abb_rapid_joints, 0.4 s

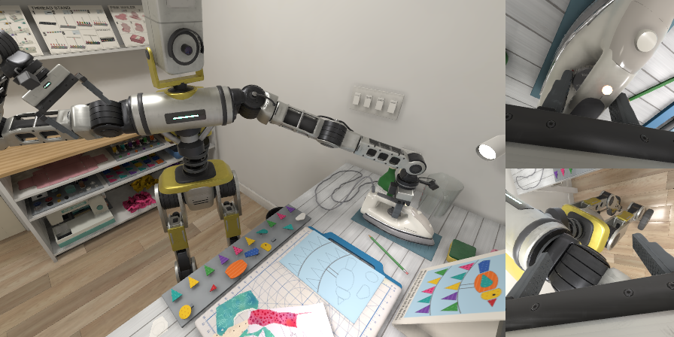R joints 137 96 -72 134 -16 105 -139, 127 -241 1264, -8 55 -83, 48 -71 -52, 110. L joints 44 59 -18 16 56 -76 -7, 328 706 840, 0 0 -100, 72 -69 0, 47. Torso joints 475. Base. Camera 832 -7 1489, -81 24 -54, 29 96 -2
T_ROB_R: MoveAbsJ [137.2,95.6,-72.4,134.2,-15.9,105.4,-138.7], vmax, fine, tool0;
T_ROB_R: g_MoveTo 110.0;
T_ROB_L: MoveAbsJ [43.8,58.7,-18.4,16.0,55.7,-76.4,-6.5], vmax, fine, tool0;
T_ROB_L: g_MoveTo 46.9;
Set_torso [475.4];
Set_base [0.0,0.0,0.0];

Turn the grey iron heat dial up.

T_ROB_L: MoveAbsJ [43.7,58.8,-18.4,16.1,55.8,-76.4,-16.3], vmax, fine, tool0;
T_ROB_L: g_MoveTo 54.6;
